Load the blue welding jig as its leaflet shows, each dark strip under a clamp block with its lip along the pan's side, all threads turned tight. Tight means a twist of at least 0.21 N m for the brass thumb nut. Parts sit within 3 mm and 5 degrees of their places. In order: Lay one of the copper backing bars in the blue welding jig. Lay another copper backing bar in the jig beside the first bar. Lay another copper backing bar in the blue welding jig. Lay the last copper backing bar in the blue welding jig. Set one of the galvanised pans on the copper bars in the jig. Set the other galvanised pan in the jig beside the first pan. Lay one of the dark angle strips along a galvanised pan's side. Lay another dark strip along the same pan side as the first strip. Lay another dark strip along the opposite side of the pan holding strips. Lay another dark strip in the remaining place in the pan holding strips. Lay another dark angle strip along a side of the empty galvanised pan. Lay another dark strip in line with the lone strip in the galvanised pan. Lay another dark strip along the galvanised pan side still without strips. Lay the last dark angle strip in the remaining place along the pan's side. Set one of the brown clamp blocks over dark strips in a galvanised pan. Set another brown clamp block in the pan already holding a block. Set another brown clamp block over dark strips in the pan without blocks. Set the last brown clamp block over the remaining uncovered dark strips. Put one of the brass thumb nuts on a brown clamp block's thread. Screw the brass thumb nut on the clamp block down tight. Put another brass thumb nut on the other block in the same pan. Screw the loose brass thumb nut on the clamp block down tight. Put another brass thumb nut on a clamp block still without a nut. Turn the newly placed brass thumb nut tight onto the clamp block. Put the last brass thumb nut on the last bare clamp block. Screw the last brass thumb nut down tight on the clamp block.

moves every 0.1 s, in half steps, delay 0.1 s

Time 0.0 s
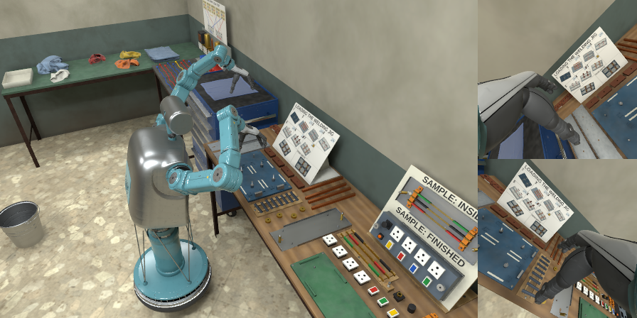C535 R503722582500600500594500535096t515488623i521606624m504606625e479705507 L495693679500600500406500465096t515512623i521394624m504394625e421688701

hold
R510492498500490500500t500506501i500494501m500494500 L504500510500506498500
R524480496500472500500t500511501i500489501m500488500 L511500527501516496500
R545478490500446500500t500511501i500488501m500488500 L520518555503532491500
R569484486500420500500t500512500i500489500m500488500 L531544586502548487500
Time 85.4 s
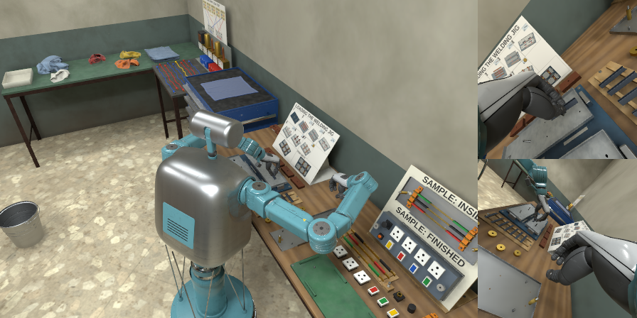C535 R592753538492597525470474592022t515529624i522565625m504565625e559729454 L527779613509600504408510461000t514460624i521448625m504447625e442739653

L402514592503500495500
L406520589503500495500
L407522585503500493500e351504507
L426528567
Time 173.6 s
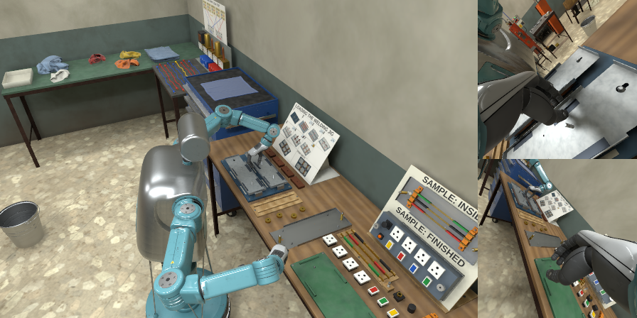C535 R523753444512597523542474587022t515529624i522565625m504565625e441729406 L510790645500600500593500538017t515470624i521437625m504437625e469724663

Li500501500m500501500
L498502500t500496500i500504500m500505500
L496502499t500495500
L494502499t500499500i501500500m499500500
L493502497t501495498i500502499m500500499
L493502497t501490497i500506498m500503498
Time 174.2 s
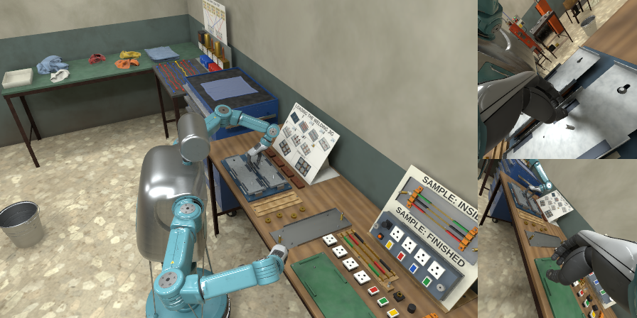C535 R523753444512597523542474587022t515529624i522565625m504565625e441729406 L509790645500600501592500538012t515468624i521440625m504440625e468724663

Lm500503499
L498498500m500502500
L500492500
L502478500
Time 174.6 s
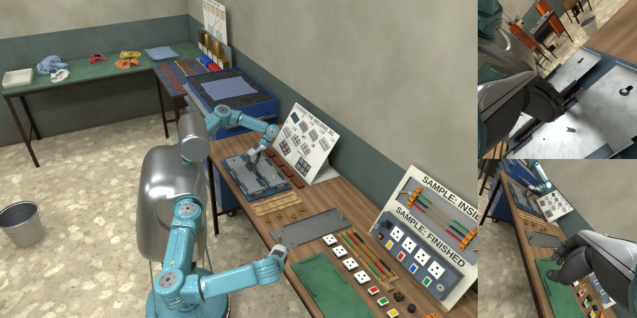C535 R523753444512597523542474587022t515529624i522565625m504565625e441729406 L508790645500600500592500538000t516459622i521445624m504444624e467724664

L502468500t501496499i500502500m500501500
L502476500t501496499i500503500m500501500
L500490500t501495499i499504499m500502500
Lt499507502i500496501m500497501
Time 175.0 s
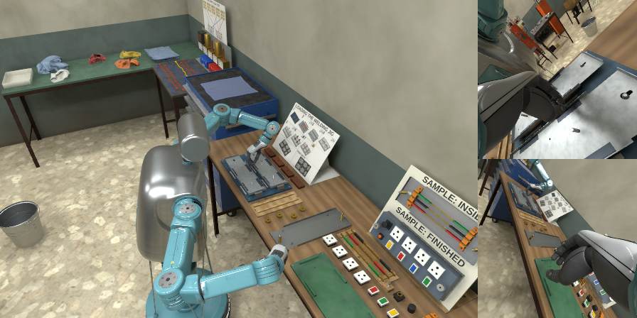C535 R523753444512597523542474587022t515529624i522565625m504565625e441729406 L508785645500600500593500538000t516457622i521446624m504445624e467722664

hold
Lt499507502m500497501
L504496499500494500500t500508502i500494501m500495501
L513486494500480500500t500511501i500490501m500490501
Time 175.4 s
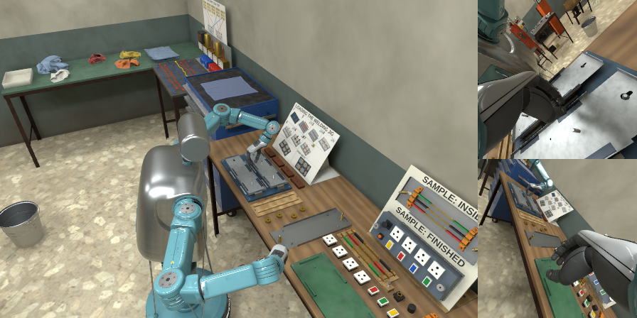C535 R523753444512597523542474587022t515529624i522565625m504565625e441729406 L508785645500600500592500538007t515464624i521442625m504442625e467722664

L526478485500458500500t500515500i500485500m500485500
L544480474500430498500t500516500i500484500m500484500e507492495
L557488466500408498500e504492497
L563490463500396500500
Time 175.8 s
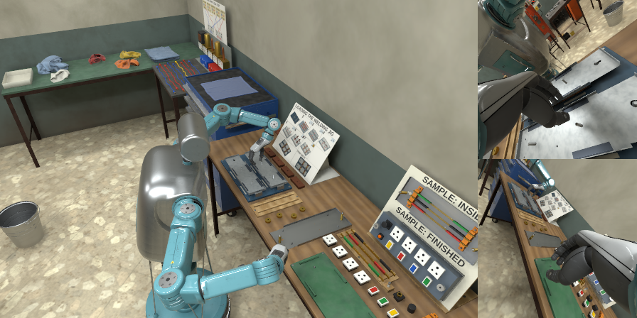C535 R523753444512597523542474587022t515529624i522565625m504565625e441729406 L515781641500600501571499570041t515481625i521425626m504425626e468721663

L565490463500392500500
L567492462498392498500e478494514
L567494462498392498500
L565494463500392498500
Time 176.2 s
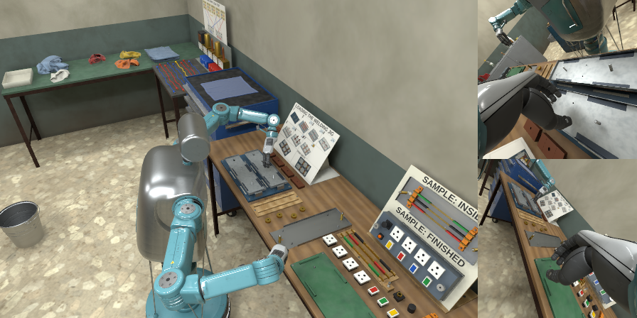C535 R523753444512597523542474587022t515529624i522565625m504565625e441729406 L529780633499600501502499600047t515484625i521422626m504422626e464720665

L563498463500396498500
L559500466500402498500
L555502466499408496500
L550502469499420496500
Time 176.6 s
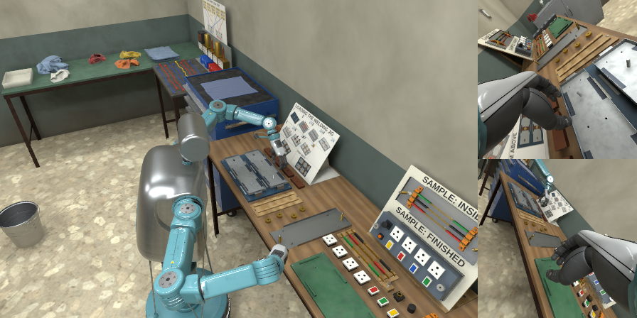C535 R523753444512597523542474587022t515529624i522565625m504565625e441729406 L542779626499600501434498575047t515484625i521422626m504422626e463715665

L542504473500430498500
L539506477500436498500
L539508477500436498500e539456453
L538508475500436498500e544486458
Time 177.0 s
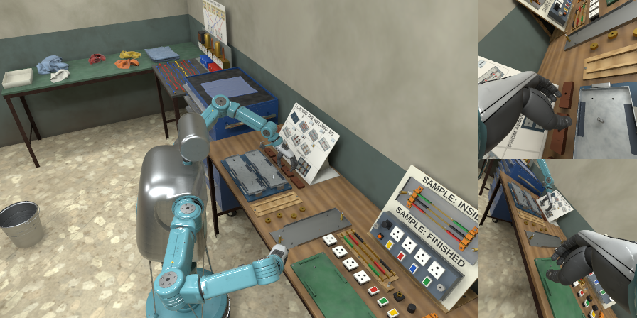C535 R523753444512597523542474587022t515529624i522565625m504565625e441729406 L551780620499600500406499533047t515484625i521422626m504422626e469704657

L539510477502436500500e547510464
L543514476502434500500e553530465
Re500496500 L546526474502428498500e560550459
L540542475500432498500e561556453
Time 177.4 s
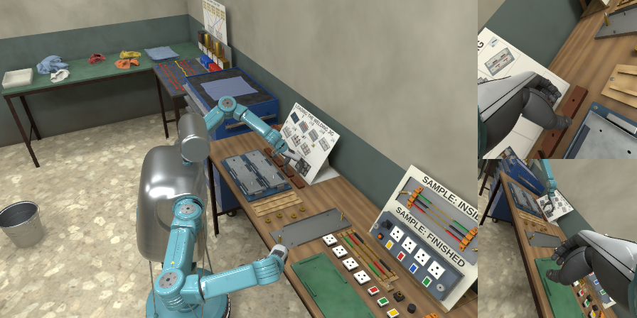C535 R523753444512597523542474587022t515529624i522565625m504565625e441729406 L560783615499600500401499486048t515484625i521422626m504422626e480710649

L526548485500456498500
L509540494
L500520500
L500506500500500500500
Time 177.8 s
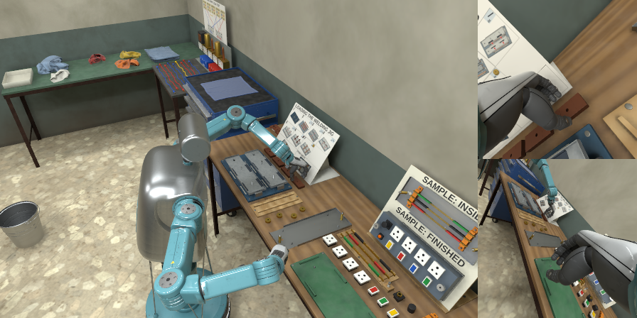C535 R523753444512597523542474587022t515529624i522565625m504565625e441729406 L564791613500600500408500461048t515484625i521422626m504422626e486716644

hold
hold
L498514498
L498526498
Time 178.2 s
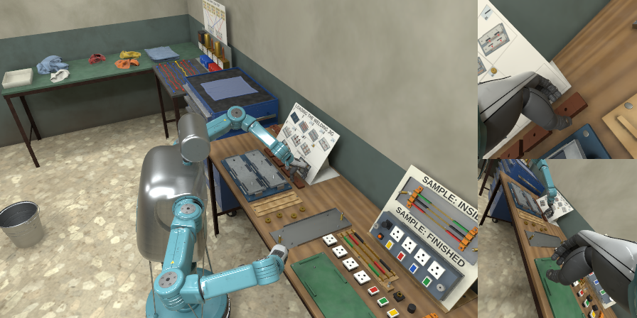C535 R523753444512597523542474587022t515529624i522565625m504565625e441729406 L564792613500600500408500461048t515484625i521422626m504422626e486717644

L500530498
L502524500
L500514500
hold
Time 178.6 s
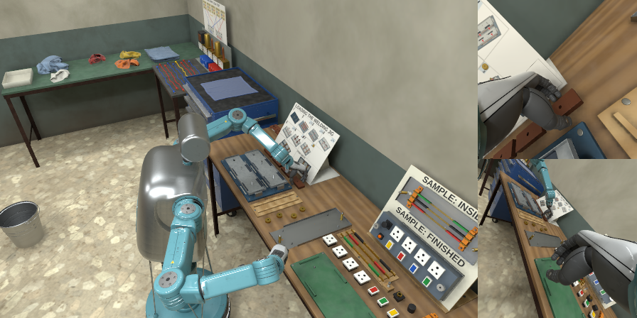C535 R523753444512597523542474587022t515529624i522565625m504565625e441729406 L564797612500600500408500461047t515484625i521422626m504422626e487720643

hold
L500500502t500493500i500505500m500505500
hold
Lt500493500i500505500m500506500
Lt500495500i500506500m500506500
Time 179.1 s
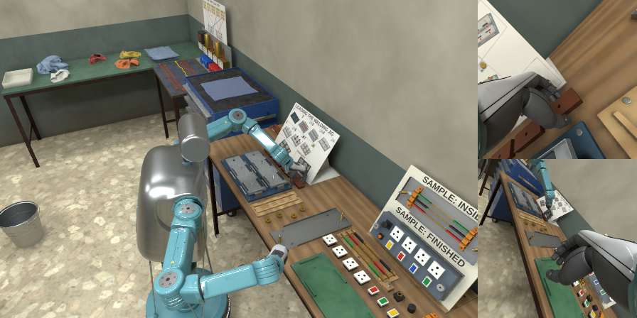C535 R523753444512597523542474587022t515529624i522565625m504565625e441729406 L564797613500600500408500461037t515479625i521426626m504426626e487720643

Lt500495500i500506500m500506500
Lt500500499i500503500m500501500
Lt501485496i500509498m500504498
Lt503470490i499517494m500509496
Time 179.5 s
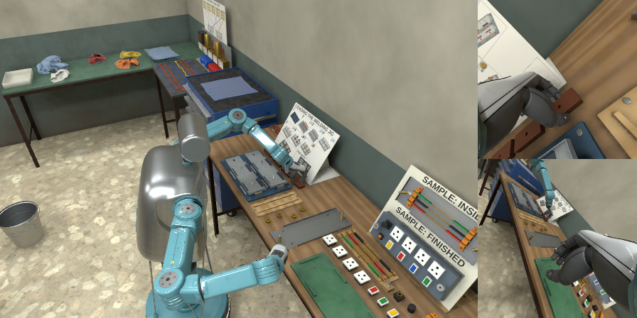C535 R523753444512597523542474587022t515529624i522565625m504565625e441729406 L564797613500600500408500461033t515478625i521430626m504429626e487720643

Lt504461484i499524491m500513495
hold
Li499524492
hold
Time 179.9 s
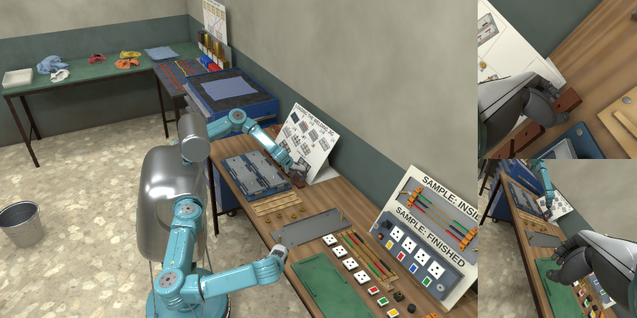C535 R523753444512597523542474587022t515529624i522565625m504565625e441729406 L564797613500600500408500461029t515475624i521430625m504430625e487720643

Lt504463485m501513496
L500496500
L500484500
L500464500
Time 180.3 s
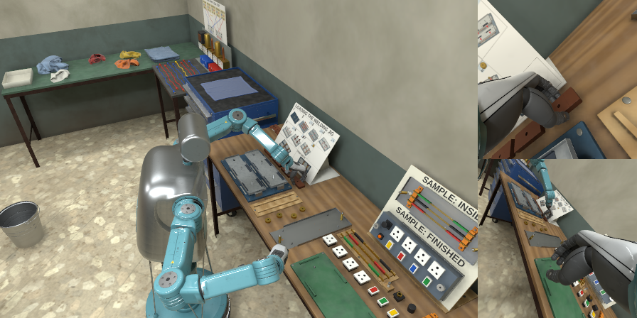C535 R523753444512597523542474587022t515529624i522565625m504565625e441729406 L564796613500600500408500461029t515475624i520430625m504430625e487719644

L489442508502510500500e480464516
L473426521500526500500e456458542
L452428539500548500500e425466574
L432450554500566502500e402486592
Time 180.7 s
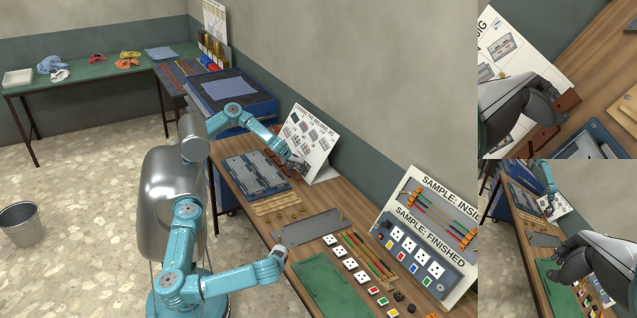C535 R523753444512597523542474587022t515529624i522565625m504565625e441729406 L559783617500600501402500478029t515475624i520430625m504430625e478712652

Re500498500 L421470562500576502500e392506590
L423480562498576500500
L427488559498574500500e407544563
L429490559500574500500e419560548
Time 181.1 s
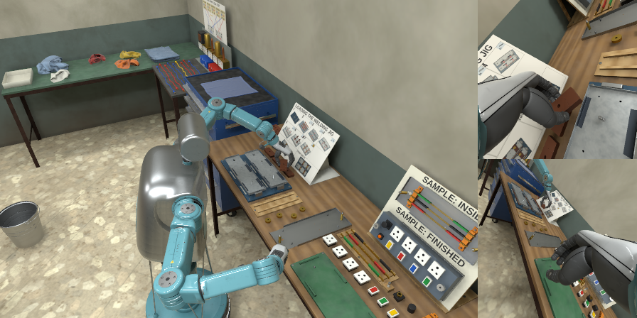C535 R523753444512597523542474587022t515529624i522565625m504565625e441728406 L543778629500600500405500531029t515475624i520430625m504430625e456716668

L423498562500576502500e433562536
L422502564500578502500e443554524
Re500502500 L418508567500582502500e458542515
L418514567500580502500
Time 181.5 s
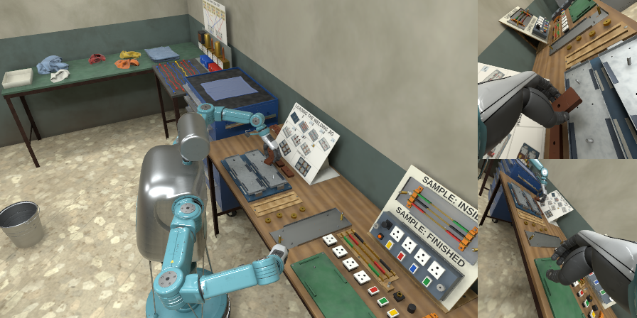C535 R523753444512597523542474587022t515529624i522565625m504565625e441728406 L527778642501600501436499577029t515475624i520430625m504430625e444727674

L443522546498558502500
L470526523498532502500
L487522508
L496510503500504502500
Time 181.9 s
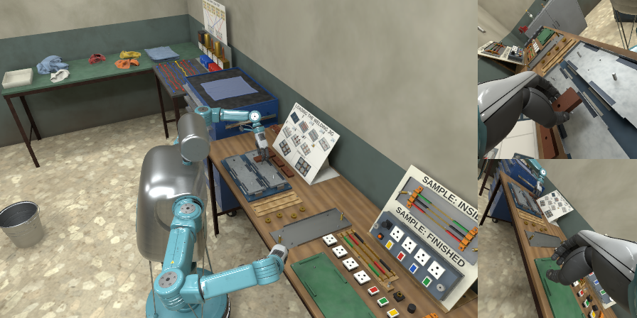C535 R523753444512597523542474587022t515529624i522565625m504565625e441729406 L518782649500600500461500592029t515475624i520430625m504430625e442730675

hold
hold
L500506502500502500500
L501512504498502500500
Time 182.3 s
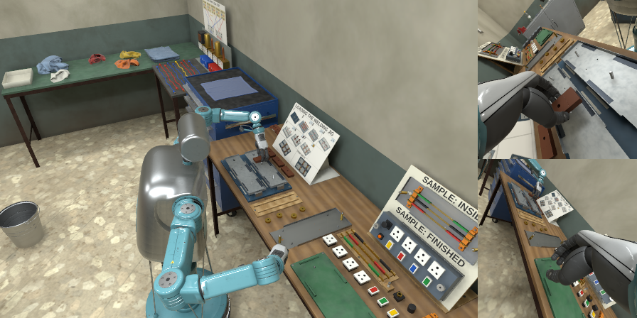C535 R523753444512597523542474587022t515529624i522565625m504565625e441729406 L518783649500600500462500592029t515475624i520430625m504430625e442730675

L500514502498502500500
L500512500
hold
L500502500
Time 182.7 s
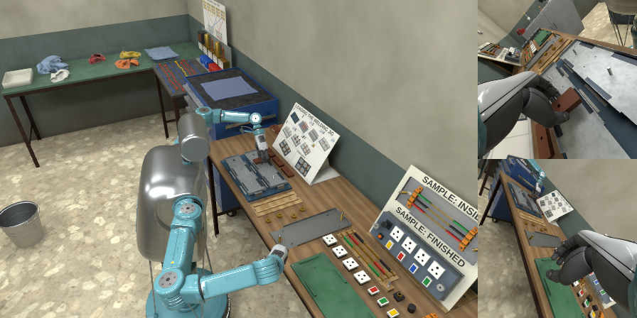C535 R523753444512597523542474587022t515529624i522565625m504565625e441729406 L519785649500600500462500593029t515475624i520430625m504430625e442731675

hold
Lt503464485i500525491m501514495
hold
L500506500
L500518500
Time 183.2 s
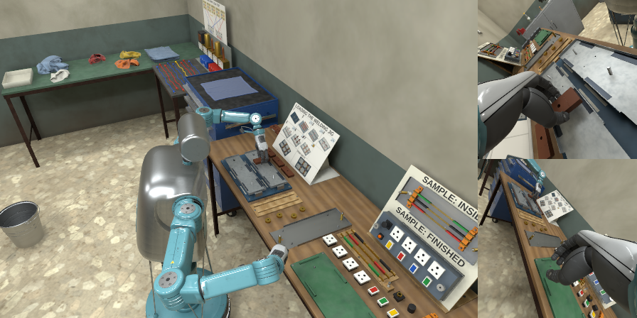C535 R523753444512597523542474587022t515529624i522565625m504565625e441729406 L519785649500600500462500593029t514475624i521430625m505430625e443731675

L500524500
L500522500
L500514500
hold
